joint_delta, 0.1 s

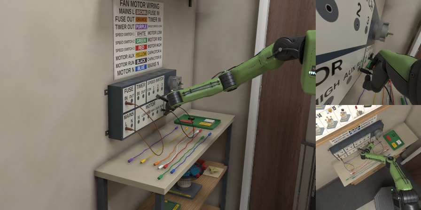R joints -2 58 65 -97 137, 246 -759 152, -7 -55 -83, -80 -47 38, 10, tips 17 29 107, 18 65 107, 7 43 73, -10 40 65. Torso joints 847. Base. Camera 1355 576 647, -60 -76 -25, -79 61 2

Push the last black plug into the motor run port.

R496499504496504500t500500500i500499500m500500501r500500500 B500500500
